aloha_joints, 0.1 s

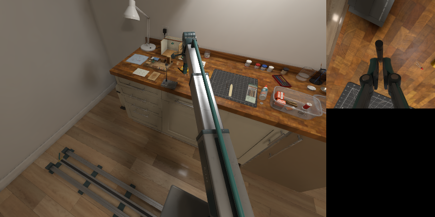R joints -27 101 258 209 -1 -103 -94, 853 411 113, -2 -3 -100, 86 51 -4, 6. Torso joints 579. Camera 25 203 665, 59 27 -76, 42 -91 0
[-0.477, 1.757, 0.258, 0.209, -0.020, -1.794, -1.637, 0.07, 0.579]

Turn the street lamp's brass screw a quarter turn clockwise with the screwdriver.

[-0.457, 1.759, 0.250, 0.202, 0.228, -1.789, -1.646, 0.00, 0.579]
